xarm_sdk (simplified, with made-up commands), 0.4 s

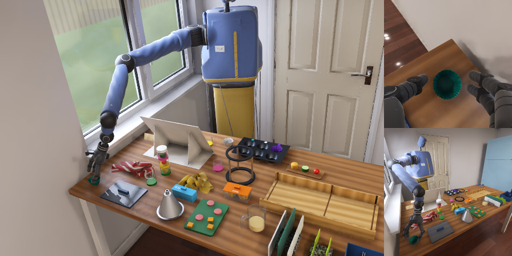R 960 -725 63, 19 -46 -87, -86 -50 8, 82, tips 0 -53 177, 15 52 178, -15 52 178. Base. Camera 2336 229 1132, -85 -21 -47, -19 98 -10
arm.set_servo_cartesian([960.4, -725.4, 62.8, 174.5, -29.4, -57.1])
arm.set_gripper_position(459)
arm.move_thumb(0.0, -52.8, 176.8)
arm.move_index(15.2, 52.0, 178.0)
arm.move_middle(-15.2, 52.0, 178.0)
base.move(0.0, 0.0, 0.0)

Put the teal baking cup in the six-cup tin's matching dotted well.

arm.set_servo_cartesian([960.5, -725.7, 41.8, 174.7, -29.5, -57.1])
arm.set_gripper_position(467)
arm.move_thumb(0.0, -53.8, 176.8)
arm.move_index(15.2, 53.1, 178.0)
arm.move_middle(-15.2, 53.1, 178.0)
base.move(-0.2, 0.1, 0.0)
